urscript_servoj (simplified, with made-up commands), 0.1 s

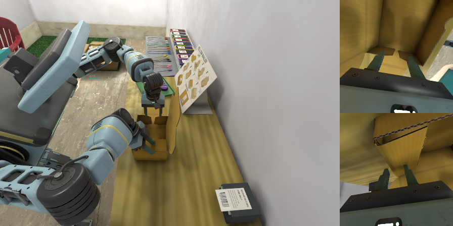R joints 147 25 -109 115 -110 75 -81, 547 -77 937, 58 -2 -81, 8 100 4, 40. L joints 146 26 -110 88 -69 81 -35, 559 127 936, 2 -1 -100, -100 4 -2, 63. Torso joints 328. Base. Camera 533 -545 1582, 12 72 -68, 99 -10 7
right: servoj([2.5620, 0.4383, -1.8970, 2.0086, -1.9153, 1.3036, -1.4056])
right: rq_move(163)
left: servoj([2.5469, 0.4483, -1.9172, 1.5432, -1.2073, 1.4186, -0.6081])
left: rq_move(109)
set_torso([0.328])
set_base([0.000, 0.000, 0.0000])

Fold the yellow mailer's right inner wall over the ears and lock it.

right: servoj([2.5002, 0.5800, -1.8507, 2.0499, -1.9325, 1.1565, -1.4024])
right: rq_move(149)
left: servoj([2.5365, 0.4541, -1.9232, 1.5538, -1.2181, 1.4048, -0.6042])
set_base([0.000, 0.000, 0.0006])
